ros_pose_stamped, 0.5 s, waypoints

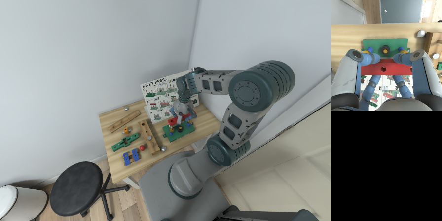R 341 -155 181, 0 -1 -100, 73 68 -1, 49, tips 0 -34 156, 34 0 156, 0 34 157, -35 0 157. Base. Head -28 52. Camera 6 128 794, 54 -29 -79, -47 -88 0
pose: {position: {x: 0.3411, y: -0.1553, z: 0.1809}, orientation: {x: 0.400, y: 0.916, z: -0.005, w: 0.003}}
gripper: {position: 0.0495}
thumb: {thumb_x: 0.0000, thumb_y: -0.0340, thumb_z: 0.1561}
index: {index_x: 0.0343, index_y: 0.0000, index_z: 0.1565}
middle: {middle_x: 0.0000, middle_y: 0.0345, middle_z: 0.1567}
ring: {ring_x: -0.0345, ring_y: 0.0000, ring_z: 0.1568}
base: {forward: 0.0000, left: 0.0000, turn_left: 0.000}
head: {pan: -0.488, tilt: 0.906}

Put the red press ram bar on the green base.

pose: {position: {x: 0.3410, y: -0.1554, z: 0.1498}, orientation: {x: 0.400, y: 0.916, z: -0.005, w: 0.003}}
gripper: {position: 0.0345}
thumb: {thumb_x: 0.0000, thumb_y: -0.0145, thumb_z: 0.1483}
index: {index_x: 0.0044, index_y: 0.0000, index_z: 0.1421}
middle: {middle_x: -0.0010, middle_y: 0.0034, middle_z: 0.1417}
ring: {ring_x: -0.0025, ring_y: 0.0000, ring_z: 0.1408}
base: {forward: 0.0000, left: 0.0000, turn_left: -0.001}
head: {pan: -0.486, tilt: 0.907}
